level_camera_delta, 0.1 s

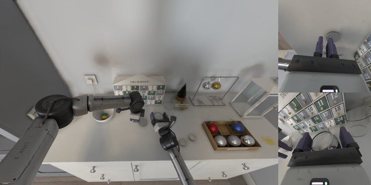R 126 581 406, -19 0 98, 95 27 18, 82. L -16 571 368, 0 100 0, 17 0 99, 14. Base. Camera 1524, 0 68 73, 100 0 0

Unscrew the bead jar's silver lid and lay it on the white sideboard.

R500500500500500500512 L499501506500518500535
